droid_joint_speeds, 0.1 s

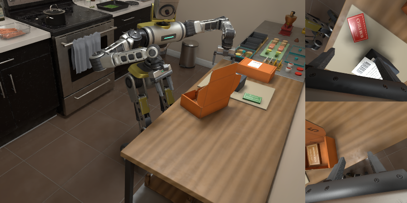R joints 67 70 -50 119 -98 86 -137, 445 -278 1019, 40 17 -90, 7 -99 -16, 60. L joints 119 85 -113 130 -84 93 -6, 312 327 967, 0 0 -100, 78 63 0, 110. Torso joints 389. Base. Camera 1255 -1028 1684, -64 53 -56, 60 80 7

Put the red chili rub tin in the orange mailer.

[-0.01, 0.00, 0.00, -0.01, 0.00, -0.01, -0.01, 0.46, 0.30, 0.91, -0.10, 0.26, -0.24, 0.45, 1.02, 0.00, 0.001, 0.000, 0.000, 0.00]
